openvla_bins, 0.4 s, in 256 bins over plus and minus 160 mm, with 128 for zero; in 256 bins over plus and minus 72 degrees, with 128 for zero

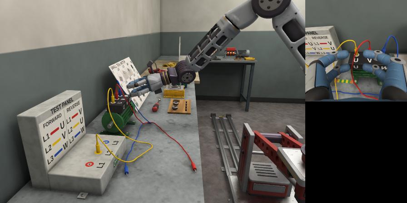R -102 -50 941, -95 29 14, 6 -26 96, 30, tips 19 -23 131, 18 23 131, -18 23 131, -18 -23 131. Base. Camera 458, -1 -95 -32

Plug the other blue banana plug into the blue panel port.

136 165 56 129 142 104 61 128 128 128 128 128 128 128 128 128 128 128 128 128 128 128
